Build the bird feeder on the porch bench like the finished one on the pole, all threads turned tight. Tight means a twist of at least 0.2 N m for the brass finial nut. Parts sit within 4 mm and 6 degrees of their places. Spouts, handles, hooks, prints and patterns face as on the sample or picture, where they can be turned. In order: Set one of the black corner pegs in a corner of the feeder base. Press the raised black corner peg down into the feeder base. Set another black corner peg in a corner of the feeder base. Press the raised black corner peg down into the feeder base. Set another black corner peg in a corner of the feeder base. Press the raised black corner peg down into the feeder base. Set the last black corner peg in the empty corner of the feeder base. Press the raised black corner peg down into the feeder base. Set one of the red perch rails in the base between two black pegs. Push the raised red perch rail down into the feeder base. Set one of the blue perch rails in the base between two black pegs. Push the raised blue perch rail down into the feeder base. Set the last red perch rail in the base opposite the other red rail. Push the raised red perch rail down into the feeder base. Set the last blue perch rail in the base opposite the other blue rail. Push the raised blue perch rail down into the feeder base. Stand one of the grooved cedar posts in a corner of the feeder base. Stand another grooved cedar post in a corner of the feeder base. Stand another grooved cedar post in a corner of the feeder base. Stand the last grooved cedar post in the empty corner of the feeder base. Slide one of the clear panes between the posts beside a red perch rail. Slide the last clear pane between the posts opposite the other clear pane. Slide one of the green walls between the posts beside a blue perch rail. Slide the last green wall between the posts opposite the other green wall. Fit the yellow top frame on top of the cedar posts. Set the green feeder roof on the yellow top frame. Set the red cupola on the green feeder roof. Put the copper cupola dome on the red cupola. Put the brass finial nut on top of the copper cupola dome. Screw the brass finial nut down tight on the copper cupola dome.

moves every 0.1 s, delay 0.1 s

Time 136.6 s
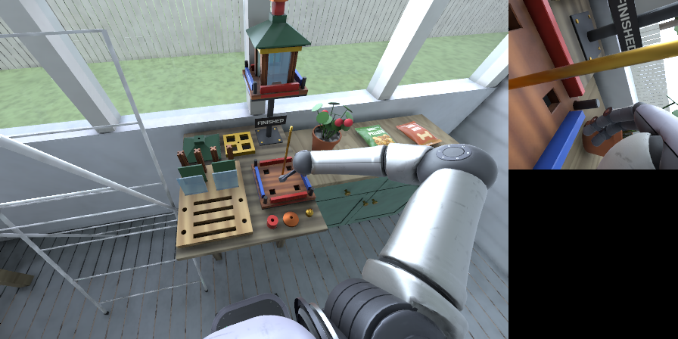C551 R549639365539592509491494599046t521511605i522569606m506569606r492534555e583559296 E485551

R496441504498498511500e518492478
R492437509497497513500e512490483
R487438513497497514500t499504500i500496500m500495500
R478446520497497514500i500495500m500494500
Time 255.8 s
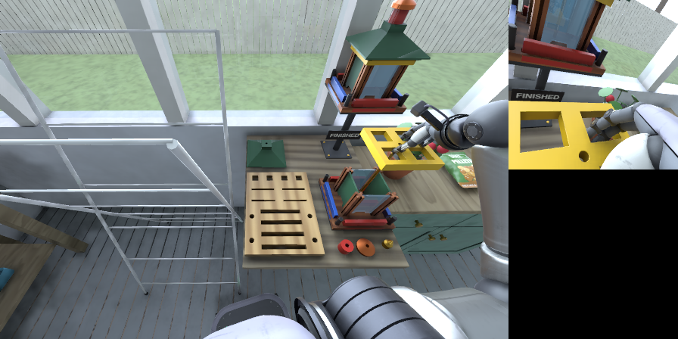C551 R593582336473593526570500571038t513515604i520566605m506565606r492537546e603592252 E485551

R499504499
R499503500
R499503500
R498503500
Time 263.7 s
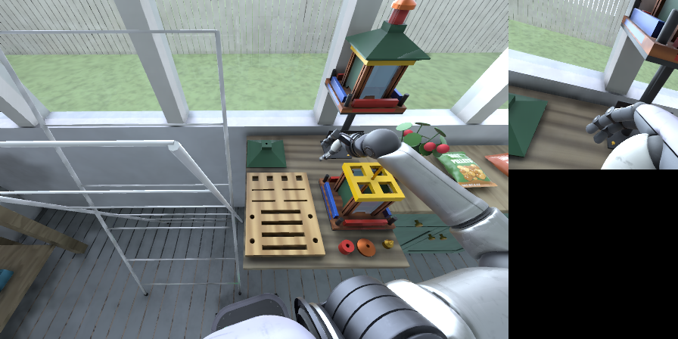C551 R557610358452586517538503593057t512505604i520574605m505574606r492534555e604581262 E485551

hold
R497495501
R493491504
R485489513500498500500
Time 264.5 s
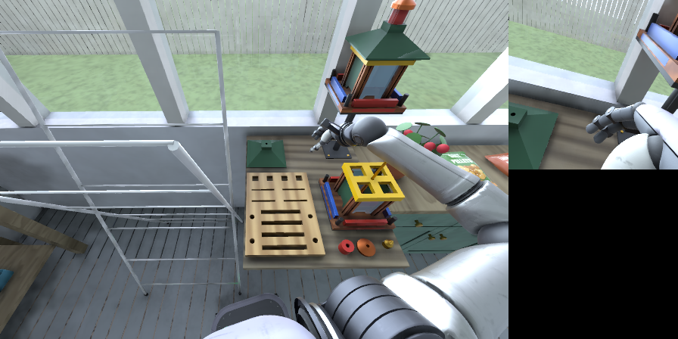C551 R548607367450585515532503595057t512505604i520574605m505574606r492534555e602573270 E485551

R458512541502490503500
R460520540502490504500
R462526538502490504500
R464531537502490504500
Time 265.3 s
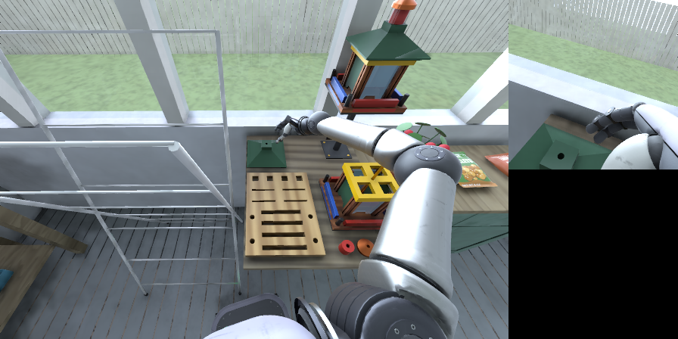C551 R522623393441580503507502600057t512505604i520574605m505574606r492534555e577565301 E485551

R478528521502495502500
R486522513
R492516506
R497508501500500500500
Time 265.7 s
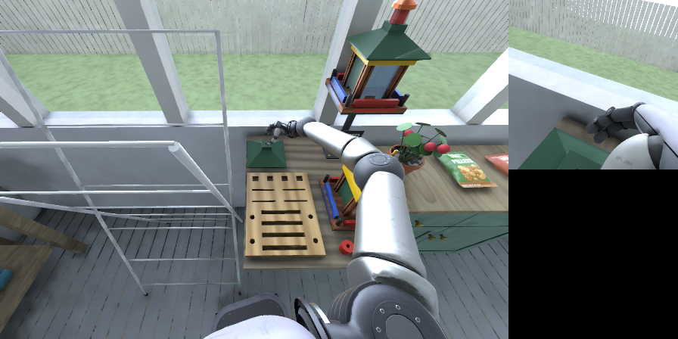C551 R514633401439579500501500600057t512505604i520574605m505574606r492534555e565578309 E485551

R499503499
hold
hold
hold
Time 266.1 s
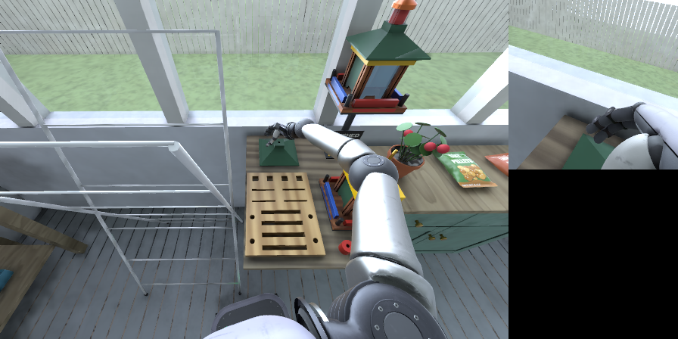C551 R514635401439579500501500600057t512505604i520574605m505574606r492534555e563580309 E485551

hold
hold
R500498499
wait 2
R502493499500500499500
R505488500500500497500
R515486502501500493500
R524489504501499488500
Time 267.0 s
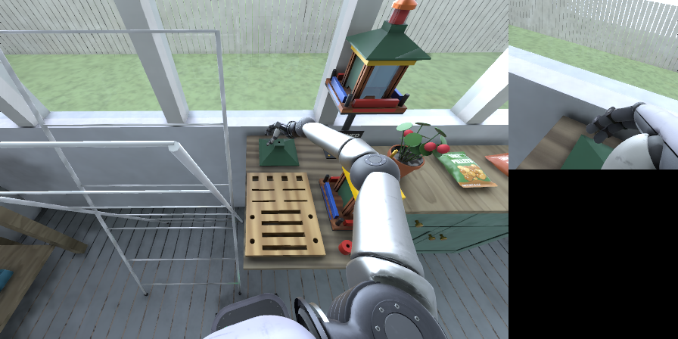C551 R515633401440580500501500600057t512505604i520574605m505574606r492534555e564578309 E485551

R529495505500499486500
R527501505500500486500e498497500
R519507502500500489500
R512509501
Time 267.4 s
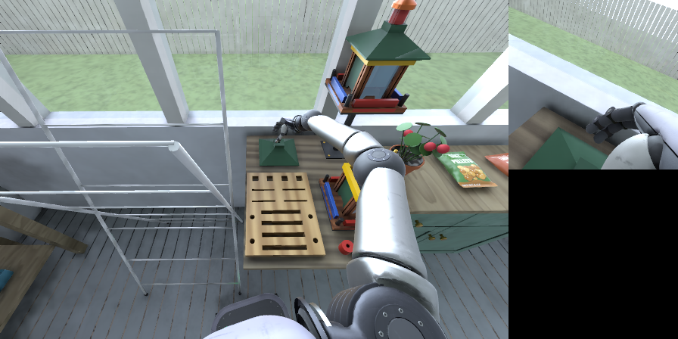C551 R524631403452588500500500600057t512505604i520574605m505574606r492534555e564575309 E485551

R505507499500500497500
hold
R499500499
hold
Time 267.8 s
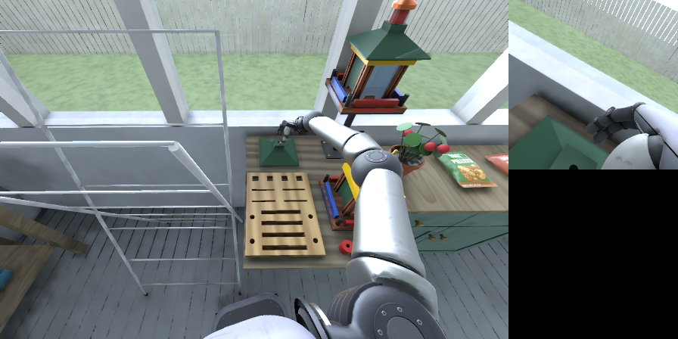C551 R528634403457591500500500600057t512505604i520574605m505574606r492534555e563576309 E485551

hold
R499504499
R499510499
R499517499
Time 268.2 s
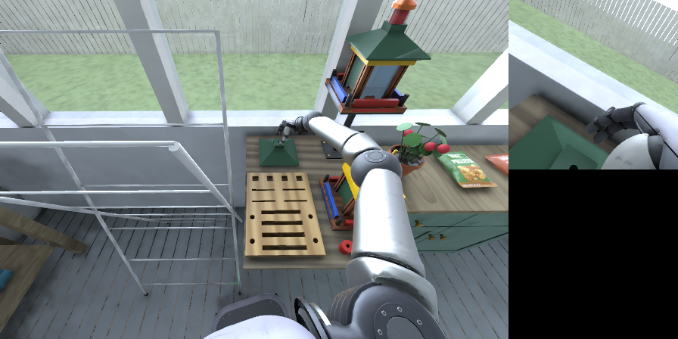C551 R528635404458591500500500600057t512505604i520574605m505574606r492534555e563576310 E485551

R500521499
R500519499
R499515499
R499508499
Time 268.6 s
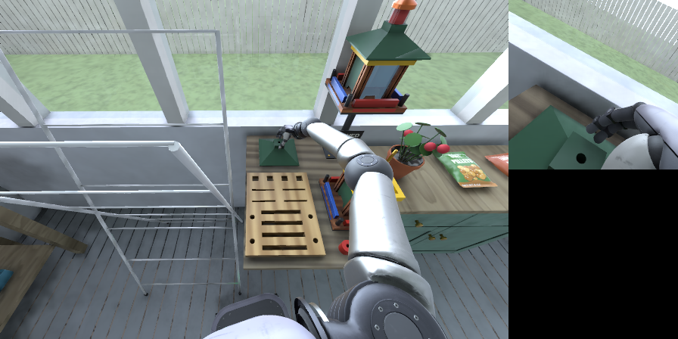C551 R528642404457591500500500600057t512505604i520574605m505574606r492534555e561581310 E485551

R499503499
hold
Rt500505500i500496500m500496500
Ri500495500m500495500
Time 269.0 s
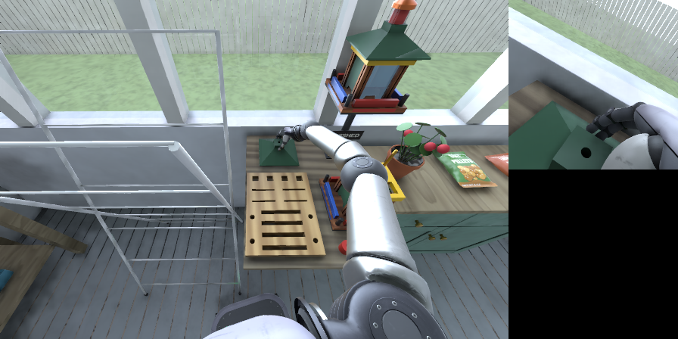C551 R528644404457590500500500600057t512505604i520574605m505574606r492534555e560582310 E485551

Rt500505500i500495500m500495500
Rt500505500i500495500m500495500
Rt500505500i500495500m500499500
Ri500495500
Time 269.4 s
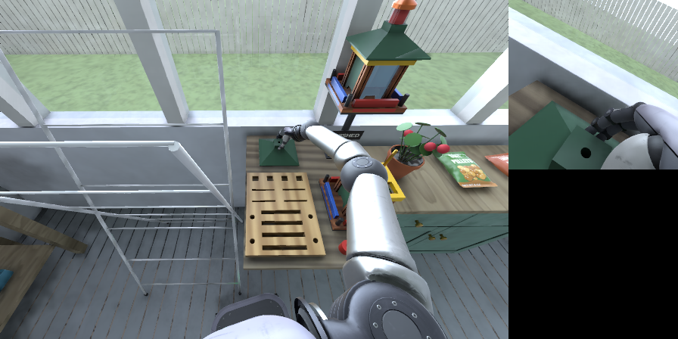C551 R528644404457591500500500600045t513511604i520568605m505569606r492534555e560582310 E485551

Rt500499500i500495500
Rt501500500i500499500
Rt501511499i499495500m500494499r500500499
Rt501522496i499491498m500489497r500500497
R499498498t502528493i499487497m500486496
R500493499
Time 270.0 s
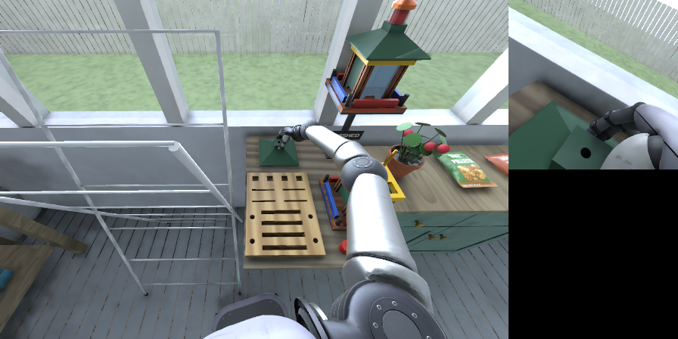C551 R528644404457591500500500600041t513513604i520565606m505568605r492534554e560582310 E485551

R500485498t502528493i499485497m499487498r500500498
R504471491r500500498
R508460482t503527493r500500498
R515453471e545465478
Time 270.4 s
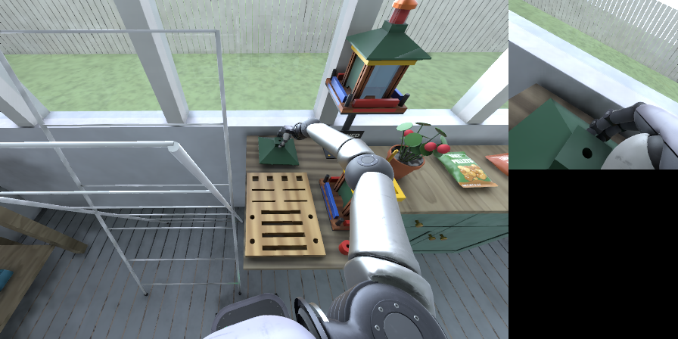C551 R528640403458591500500500600038t512514604i520565605m506565605r492534551e562579309 E485551

R518452462500499499500r500500498
R520452458
R520452456
R521453455500500499500r500501498
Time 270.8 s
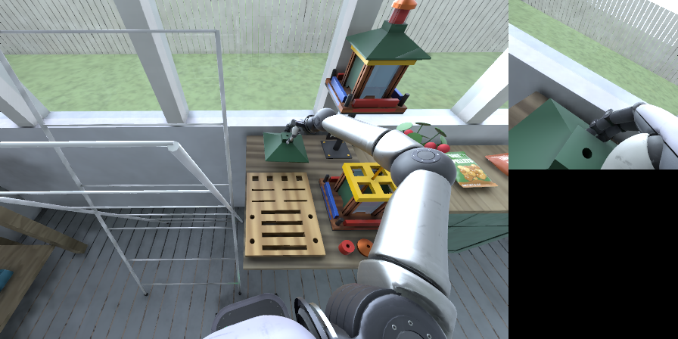C551 R534624392458591500500499600038t512514604i520565605m505565605r492534549e579566300 E485551

R521453455501500499500
R521452456
R520452457501499499500
R520451457m499489497r500501499
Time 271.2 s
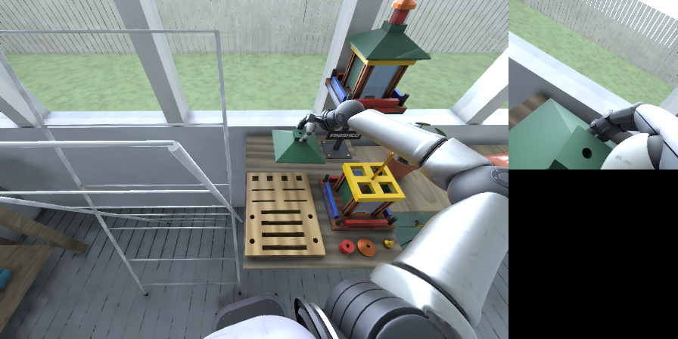C551 R542608376459591501500498600038t512514604i520565605m505565605r492535547e593563285 E485551

R520451458500499498500
R520450459
R521450459500499498500
R523450460
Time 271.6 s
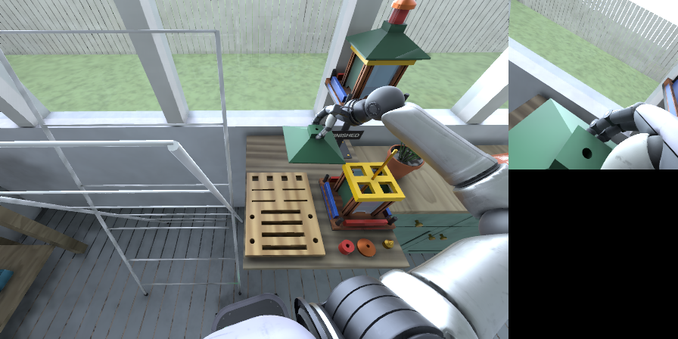C551 R549591362460592502499498600038t512514604i520565605m505565605r492536546e601569272 E485551

R526451461
R531453462500499499500
R537457464501499498500
R545465468
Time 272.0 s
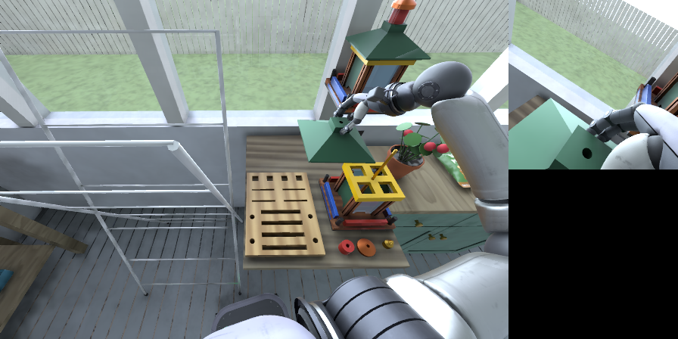C551 R558574348461592502499497600038t512514604i520565605m505565605r492536546e603574266 E485551

R552475473
R557487479500500499500
R559497484500500498500
R553505490
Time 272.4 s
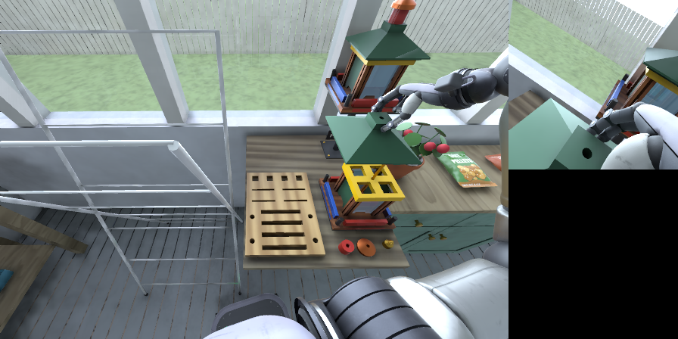C551 R576565339463593503499496600038t512514604i520565605m505565605r492536546e604579263 E485551

R543510494500499499500
R527512497
R514512498e501505492
R504507499
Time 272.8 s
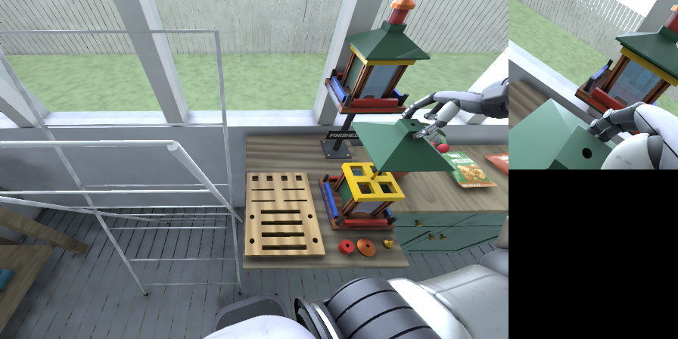C551 R592568336463593503498496600038t512514604i520565605m505565605r492536546e604583260 E485551

R500503499
hold
R499499500
hold
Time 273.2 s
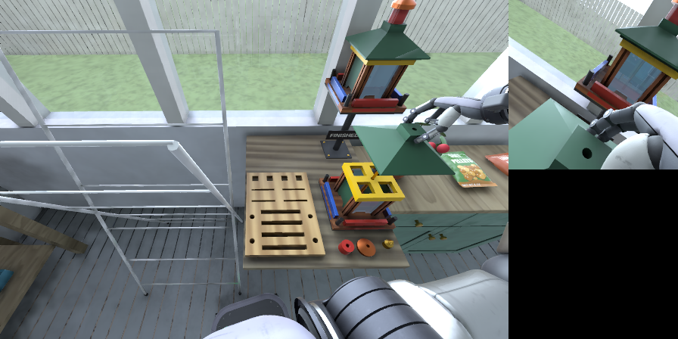C551 R593571336464593503498496600038t512514604i520565605m505565605r492536546e604584259 E485551

hold
hold
hold
R498499500
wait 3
R498500500500501499500t504527492
R497501500499501498500
R497503500499501498500
R498503500
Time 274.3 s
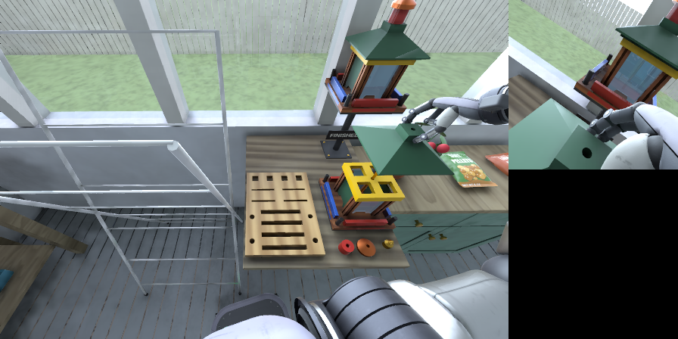C551 R593571336465593503499496600038t513514604i520565605m505565605r492536546e604584259 E485551

R499504500
R499503500
R499503500
R498502499
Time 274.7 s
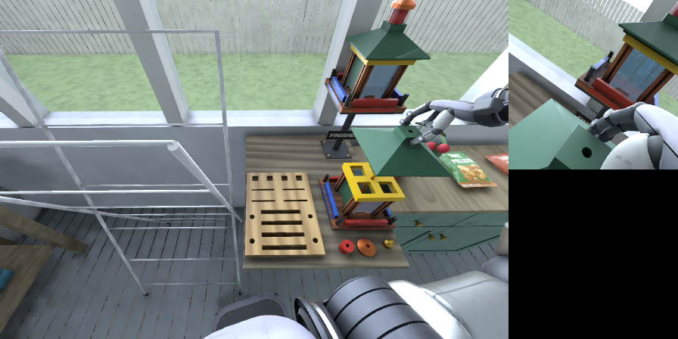C551 R593573336466594503499497600038t513514604i520565605m505565605r492536546e604584258 E485551

R498503499
R498503499
R499502500
hold
